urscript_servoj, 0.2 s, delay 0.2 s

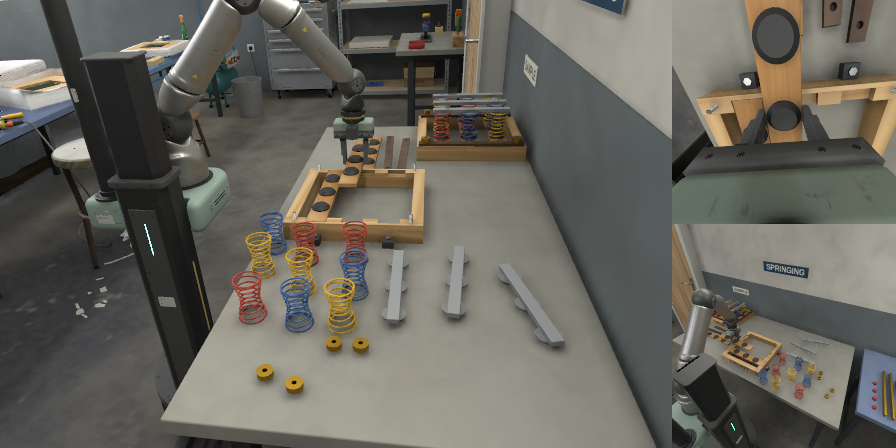R joints 82 33 18 108 -14 41 -57, 221 -459 89, 0 0 -100, 0 -100 0, 50. Torso joints 491. Base. Camera -1129 -676 628, 86 18 -48, 18 -98 -6
servoj([1.4395, 0.5750, 0.3071, 1.8903, -0.2503, 0.7094, -0.9932])
rq_move(140)
set_torso([0.491])
set_base([0.000, 0.000, 0.0000])

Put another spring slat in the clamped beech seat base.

servoj([1.6409, 0.5630, 0.2892, 1.9109, -0.2363, 0.6984, -1.2147])
rq_move(164)
